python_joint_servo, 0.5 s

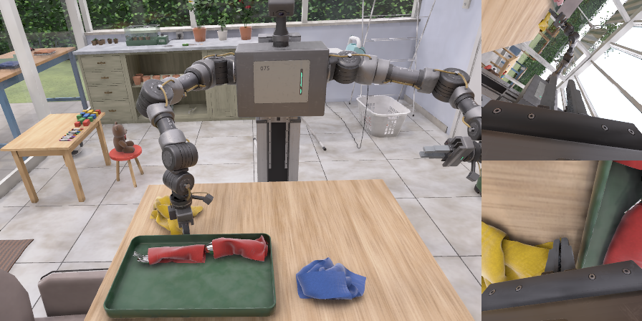R joints 93 29 -126 73 -58 12 27, 594 -327 13, -2 -1 -100, 94 35 -2, 2. L joints 59 78 -80 77 -22 90 -14, 447 452 230, 4 -100 2, 49 4 87, 19. Torso joints 691. Base. Camera 1459 -66 756, -88 -7 -48, -6 100 -4
right.servo_j([1.616, 0.500, -2.195, 1.279, -1.017, 0.212, 0.466])
right.gripper.move(0.002)
left.servo_j([1.031, 1.353, -1.400, 1.336, -0.383, 1.566, -0.238])
left.gripper.move(0.019)
torso.move(0.691)
base.move(0.000, 0.000, 0.000)

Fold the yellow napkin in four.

right.servo_j([1.625, 0.499, -2.188, 1.286, -1.024, 0.213, 0.472])
right.gripper.move(0.003)
left.servo_j([1.031, 1.353, -1.401, 1.335, -0.383, 1.566, -0.238])
